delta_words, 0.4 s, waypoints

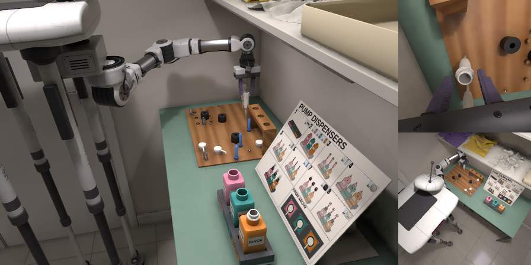R 184 561 1279, 0 100 0, -99 0 -16, 42. Base. Camera 703, -3 52 86, 100 6 0

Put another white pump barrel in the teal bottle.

R down 3 tipaway 0 close 26 B500500500
